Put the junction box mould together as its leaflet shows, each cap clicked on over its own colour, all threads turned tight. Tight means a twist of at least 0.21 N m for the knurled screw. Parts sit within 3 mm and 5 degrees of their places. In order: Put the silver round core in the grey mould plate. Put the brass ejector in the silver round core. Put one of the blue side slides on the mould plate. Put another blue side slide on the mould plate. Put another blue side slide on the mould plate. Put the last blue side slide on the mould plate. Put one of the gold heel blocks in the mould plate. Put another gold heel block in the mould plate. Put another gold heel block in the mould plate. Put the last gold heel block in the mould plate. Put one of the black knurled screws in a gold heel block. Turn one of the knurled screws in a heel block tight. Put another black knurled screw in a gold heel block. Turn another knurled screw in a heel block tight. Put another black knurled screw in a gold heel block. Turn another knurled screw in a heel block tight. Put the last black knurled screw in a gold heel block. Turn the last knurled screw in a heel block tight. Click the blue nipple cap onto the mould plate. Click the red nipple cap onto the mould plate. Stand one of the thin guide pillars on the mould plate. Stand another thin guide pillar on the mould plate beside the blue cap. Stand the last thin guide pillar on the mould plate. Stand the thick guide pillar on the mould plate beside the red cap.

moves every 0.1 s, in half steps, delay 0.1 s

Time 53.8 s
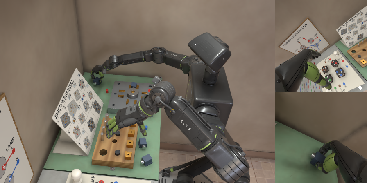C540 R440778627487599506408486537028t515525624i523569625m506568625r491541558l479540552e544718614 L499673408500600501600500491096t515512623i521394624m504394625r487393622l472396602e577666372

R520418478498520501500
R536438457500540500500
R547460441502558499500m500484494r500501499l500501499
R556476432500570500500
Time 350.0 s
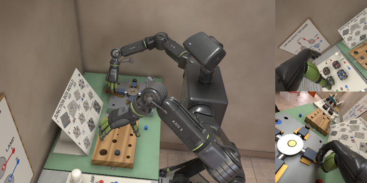C540 R474770587500600501479501402019t511530624i525562625m506565625r490540561l479540556e545700620 L493673407500600501600500491096t515512623i521394624m504394625r487393622l472396602e571666371

R499498503499564503500
R499498503499562503500t513530487m500482492r500501497l500501498
R497496504499552503500t516530488l500501498
R496496505500538500500t519530488l500501498
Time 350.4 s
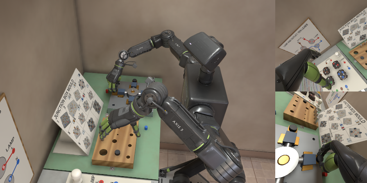C540 R475770587500600500439500420016t504531623i525560624m507565626r490541558l479541553e554698625 L494673407500600501600500491096t515512623i521394624m504394625r487393622l472396602e571666371

R496496505500522500500t521530487m498480491r499501499
R496496505501510502500
Rt523531487r499501499
hold
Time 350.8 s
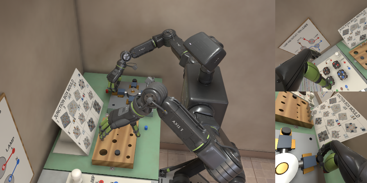C540 R475770587500600500430500428016t505531623i525560624m504565625r490542556l478541551e557697626 L494673407500600501600500491096t515512623i521394624m504394625r487393622l472396602e571666371

Rt515524492i497492497m501485494
Rt507508498i499497499m501495498
Rt500499500i500501500m500501500
R498494505t500497500i500503500m499503500
Rt500495500i500504500m499505500
Rt505490501i499509500m500508500r501498503l500499502
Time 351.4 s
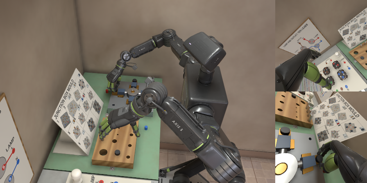C540 R474769587499600500430500429020t504529623i526563625m505566626r490542556l478541551e557696626 L493673407500600501600500491096t515512623i521394624m504394625r487393622l472396602e571666371

R503496501t508493501i498510500m501504500r500498506l501498506
R503480501t508496501i498507500r500499505
R502464499t505500501i499502501m501500500r500500503l500500502
R502470499i499499501r500500502l500500502
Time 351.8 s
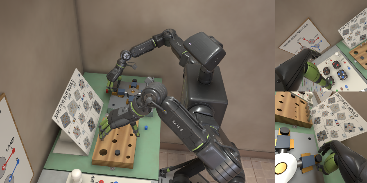C540 R474768588499600501429500429037t512521624i524573625m505572626r490540561l479539556e557696626 L493673407500600501600500491096t515512623i521394624m504394625r487393622l472396602e571666371

Rt502500500r500500502
Rr500500502l501499503
Rt501500500r500500502
Rr500500502
hold
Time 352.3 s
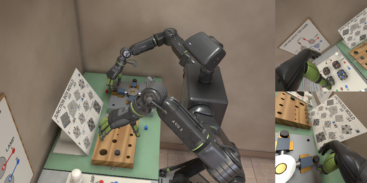C540 R474764588499600500429500429036t515521624i524572626m506573626r490540565l479539560e558695626 L493673407500600501600500491096t515512623i521394624m504394625r487393622l472396602e571666371

R502486499
R502466499
R503462501
hold
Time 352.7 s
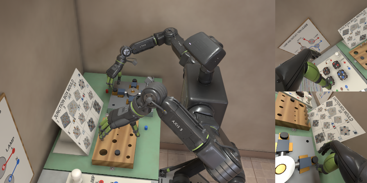C540 R474760587499600500429500429036t515521624i524572626m506573626r490540566l479539560e559694626 L493673407500600501600500491096t515512623i521394624m504394625r487393622l472396602e571666371

R503494501
hold
hold
B497503500
B488511501
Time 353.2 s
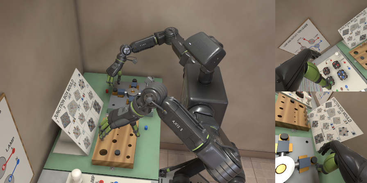C540 R474759587499600500429500429036t515521624i524572626m506573626r490540566l479539560e560694626 L493673407500600501600500491096t515512623i521394624m504394625r487393622l472396602e571666370

B476521501
B466529501
B461533502
B462532502
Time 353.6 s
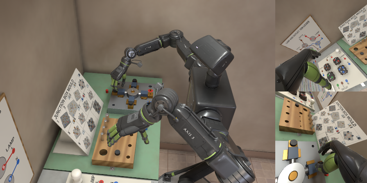C540 R484759577499600500430500429036t515521624i524572626m506573626r490540566l479539560e568694618 L504673397500600501600500491096t515512623i521394624m504394625r487393622l472396602e580667362

B469526501
B481516500
hold
hold
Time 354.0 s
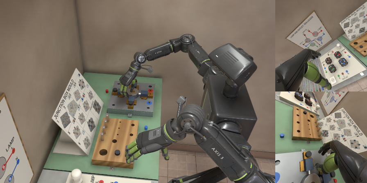C540 R495758565499600501430500429036t515521624i524572626m506573626r490540566l479539560e579694605 L516673384499600501600501492096t515512623i521394624m504394625r487393622l472396602e592665350

hold
hold
hold
hold
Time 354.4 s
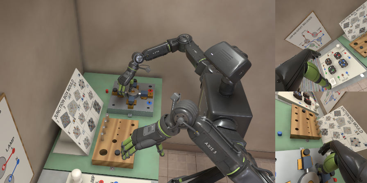C540 R493759567499600500430500429036t515521624i524572626m506573626r490540566l479539560e579694606 L514673386500600501600500492096t515512623i521394624m504394625r487393622l472396602e592666350

hold
hold
hold
hold
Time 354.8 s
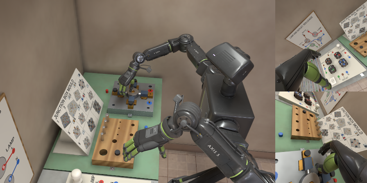C540 R494758566499600501430500429036t515521624i524572626m506573626r490540566l479539560e579694606 L514673386500600501600500492096t515512623i521394624m504394625r487393622l472396602e592666350

R501498477500494500500t500498500i500502500m500502500
R498496448500488500500
R494494416500480500500
R492496396500474500500
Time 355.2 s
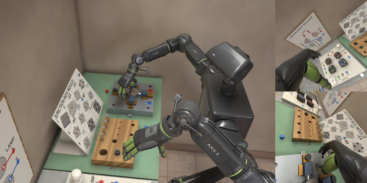C540 R493758556499600500436500423039t515520624i524574626m506574626r490540566l479539560e574693603 L514673386500600501600500492096t515512623i521394624m504394625r487393622l472396602e592666350

R492496383500470500500
R491496381500470500500
R490496380500470500500e423490449
R492500380500470500500e424490442
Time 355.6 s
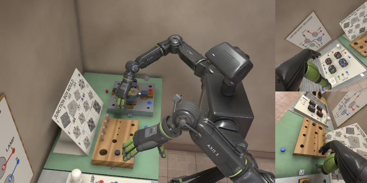C540 R490758531500600501455501411040t515519624i524574626m506574626r490540566l479539560e558691595 L514673386500600501600500492096t515512623i521394624m504394625r487393622l472396602e592666350

R492504380498470501500
R491508381498470501500
R491514381500470500500
R492518383500470500500
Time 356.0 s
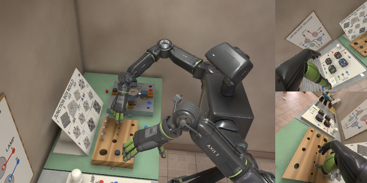C540 R488760504500600501476501403040t515519624i524574626m506574626r490540566l479539560e542692579 L514673386500600501600500492096t515512623i521394624m504394625r487393622l472396602e592666350

R492520383498470501500
R493520385498472501500
R494520396498474501500
R493516410498476501500
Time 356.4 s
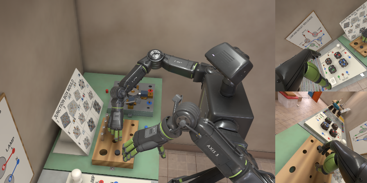C540 R486764482500600500495500400040t515519624i524574626m506574626r490540566l479539560e532697564 L514673385500600501600500492096t515512623i521394624m504394625r487393622l472396602e592666350

R497514433498482501500
R498512455500490500500
R500512475501494502500
R502512487
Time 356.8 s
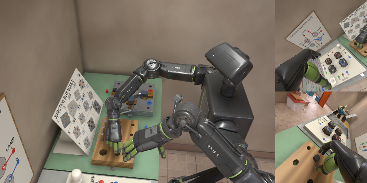C540 R484768468500600501507501400040t515519624i524574626m506574626r490540566l479539560e527702547 L514673386500600501600500492096t515512623i521394624m504394625r487393622l472396602e592666350

R503510496498498501500
R500506500
R501502502
hold
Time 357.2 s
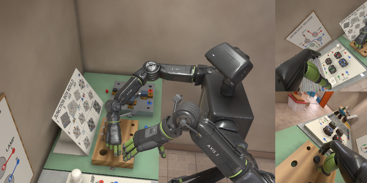C540 R484770467500600500508500400040t515519624i524574626m506574626r490540566l479539560e526704546 L514673386500600501600500492096t515512623i521394624m504394625r487393622l472396602e592666350

hold
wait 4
R502498503
hold
hold
